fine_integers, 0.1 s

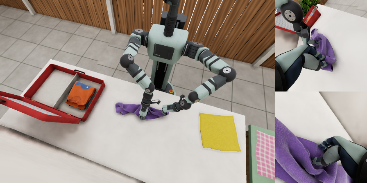R 544 1 18, -9 2 -100, 99 -8 -9, 37, tips 13 15 104, 17 65 105, 4 64 105, -11 65 102. L 483 142 74, 0 0 -100, -23 97 0, 0, tips 12 -29 105, 18 -41 105, 3 -40 106, -11 -38 103. Base. Camera 920 77 1082, -46 -16 -87, -33 94 0
54442,124,1780,-22502,-20854,815,3700,1254,1451,10446,1736,6456,10508,356,6365,10497,-1081,6493,10195,48284,14161,7382,-3561,31203,2,0,1235,-2902,10467,1817,-4091,10505,284,-4004,10590,-1092,-3802,10264,0,0,0

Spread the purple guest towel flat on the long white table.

54410,136,1228,-22923,-21256,-36,3731,1272,1424,10423,1733,6451,10509,355,6368,10502,-1077,6499,10191,48281,14160,7389,-3560,31200,18,14,1597,-5841,9023,1544,-2446,9654,432,-3047,10035,-1085,-3782,10254,-5,13,1
